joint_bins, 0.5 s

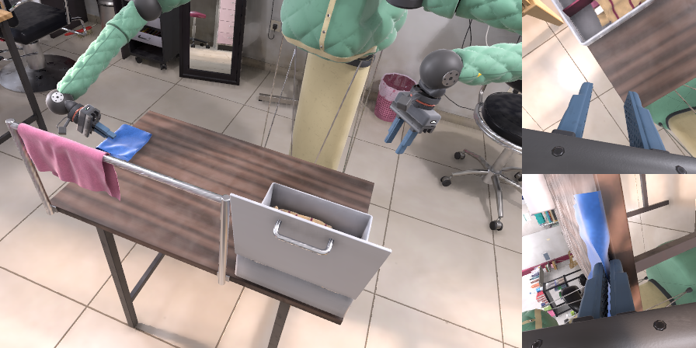R joints 45 49 -66 60 136 -87 -25, 756 -401 773, -26 88 -39, 11 -38 -92, 5. L joints 84 96 -91 138 82 -73 14, 487 457 1071, 17 -9 -98, -49 -87 0, 36. Torso joints 780. Camera 1330 587 1653, -62 -38 -69, -60 80 10

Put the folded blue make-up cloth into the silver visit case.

135 137 121 145 119 141 138 13 128 128 128 128 128 128 128 82 129
